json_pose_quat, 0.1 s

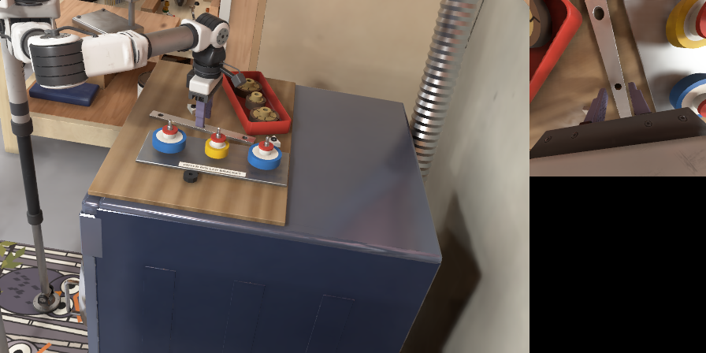R 657 -24 43, 0 0 -100, -19 -98 0, 38. Base. Camera 784 -1221 773, 3 81 -59, 99 7 15
{"arm": {"position": [0.657, -0.024, 0.043], "rotation": [0.000, 0.996, -0.094, 0.003], "gripper": 0.038}, "base": [0.000, 0.000, 0.000]}

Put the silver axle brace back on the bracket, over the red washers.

{"arm": {"position": [0.657, -0.024, 0.041]}}
